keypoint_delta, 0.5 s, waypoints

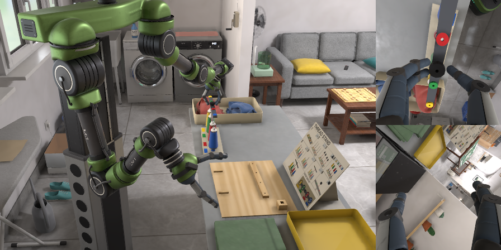R 86 640 910, 84 50 23, 18 -65 74, 126, tips 0 -75 146, 12 74 147, -12 74 147. L 141 863 2017, 0 100 0, -99 0 -13, 32, tips 0 25 145, 12 -24 146, -12 -24 147. Base. Camera 1932, 0 45 89, 100 0 0

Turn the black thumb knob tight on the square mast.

R500500500i500500500m500500500 L499500501523501506480500493t500491498i500507498m500508498 B500500500
